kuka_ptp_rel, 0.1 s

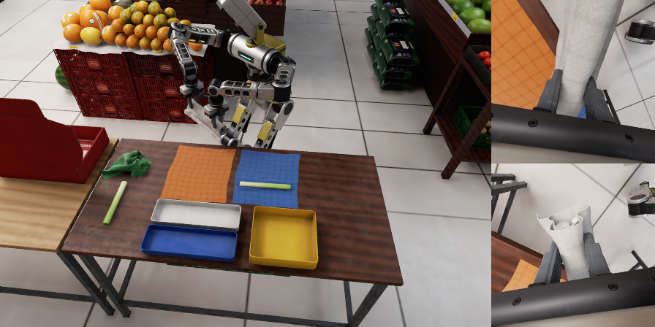R joints 112 18 -109 91 -69 78 -17, 447 -43 134, 0 0 -100, -100 9 0, 29. L joints 104 39 -100 96 -79 88 -39, 464 162 133, 0 0 -100, -100 9 0, 29. Torso joints 339. Base. Camera 1248 1146 1159, -49 -49 -72, -71 70 0

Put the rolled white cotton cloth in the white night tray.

R: PTP_REL {A1 -0.07, A2 -0.05, A3 -0.01, A4 -0.16, A5 0.01, A6 0.02, A7 -0.10}
R: GRIP(19.9)
L: PTP_REL {A1 -0.05, A2 -0.06, A3 -0.02, A4 -0.15, A5 0.00, A6 -0.01, A7 -0.10}
L: GRIP(19.5)
SET_base({forward 4.1, left 0.0, turn_left 0.54})
